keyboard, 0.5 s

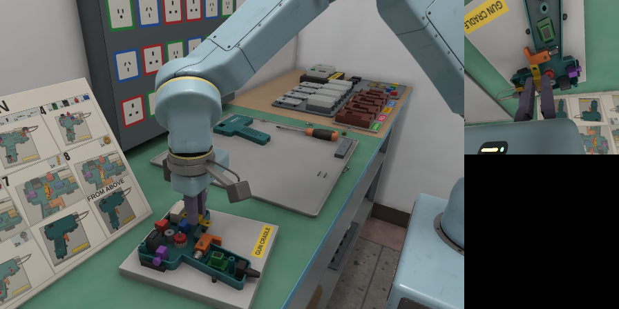R -55 329 424, 1 100 0, -49 0 -87, 10. Base. Camera 414, 1 46 89, 100 -1 0

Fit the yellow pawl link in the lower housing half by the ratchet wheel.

> a9 f10 s10 q1 x3
